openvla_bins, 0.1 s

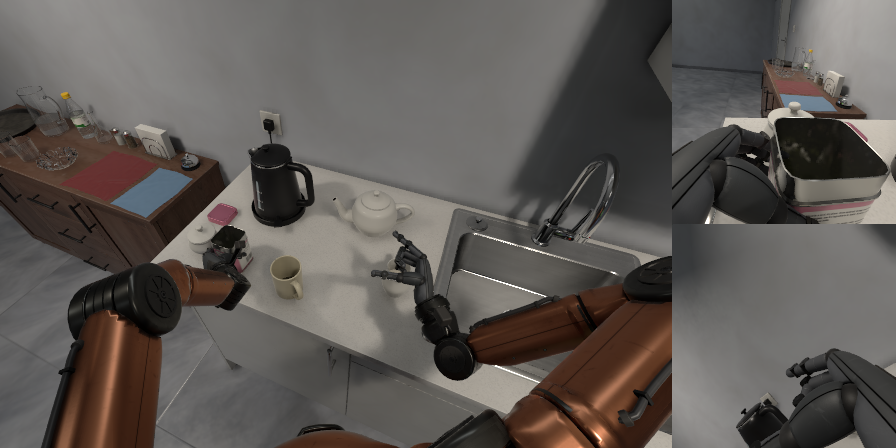R 100 58 644, -87 -45 20, 49 -72 49, 61, tips 13 -11 103, 13 89 104, 5 37 63, -9 34 55. L -299 78 912, 18 -19 96, 98 15 -16, 68, tips 13 6 105, 17 -75 106, 3 -76 106, -11 -75 102. Camera 778, 0 -69 -72

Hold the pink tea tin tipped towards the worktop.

125 128 129 126 129 127 149 128 131 126 128 124 125 128 128 128 128 128 128 128 127 127 128 128 128 169 128 128 128 128 128 128 128 128 128 128 128 128
